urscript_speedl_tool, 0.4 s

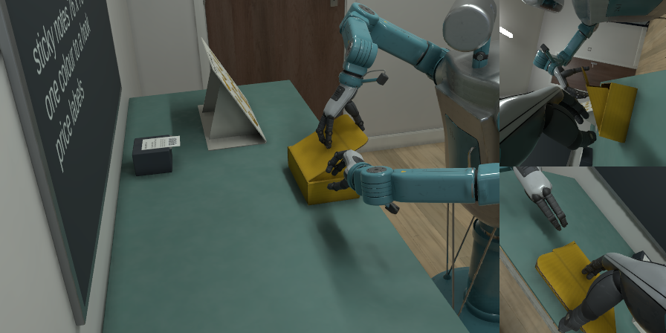R 216 625 1373, 23 97 8, -91 24 -34, 89, tips 15 -5 125, 21 101 126, 4 98 125. L 161 655 1191, -52 66 54, -22 51 -83, 26, tips 15 -26 124, 21 -67 125, 4 -67 126. Base. Camera 1582, -3 46 89, 100 6 0

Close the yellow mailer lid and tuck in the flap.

speedl(in_tool([0.000, 0.000, 0.000, 0.00, 0.00, 0.00]), a=5) # right
rq_move(17) # right
set_thumb([0.000, 0.000, 0.000]) # right
set_index([0.000, 0.000, 0.000]) # right
set_middle([0.000, 0.000, 0.000]) # right
speedl(in_tool([-0.063, 0.038, 0.079, -0.24, 0.56, -0.34]), a=5) # left
rq_move(186) # left
set_thumb([0.000, 0.000, 0.000]) # left
set_index([0.000, 0.000, 0.000]) # left
set_middle([0.000, 0.000, 0.000]) # left
set_base([0.000, 0.000, 0.000])
